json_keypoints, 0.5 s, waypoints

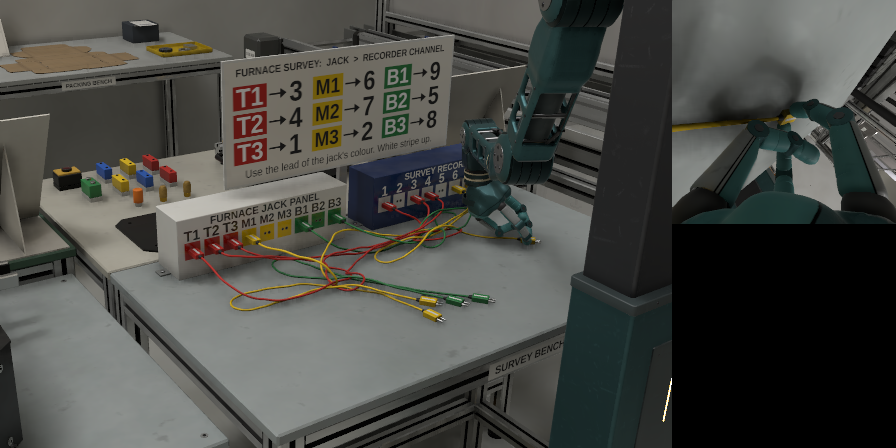R 371 -265 8, -51 -47 -72, -53 -49 69, 25, tips 0 30 106, 15 8 150, -14 8 150. Base. Camera -776 1017 730, 76 -53 -39, -56 -82 3
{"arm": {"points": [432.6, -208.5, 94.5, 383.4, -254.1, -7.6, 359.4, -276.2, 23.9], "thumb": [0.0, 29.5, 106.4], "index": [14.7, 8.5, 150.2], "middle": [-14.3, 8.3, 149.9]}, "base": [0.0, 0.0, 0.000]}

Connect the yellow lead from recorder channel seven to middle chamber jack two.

{"arm": {"points": [431.7, -203.8, 149.6, 380.4, -255.3, 53.0, 364.9, -270.4, 74.1], "thumb": [0.0, 29.9, 106.9], "index": [0.2, 0.1, 142.3], "middle": [0.2, -0.1, 141.9]}}
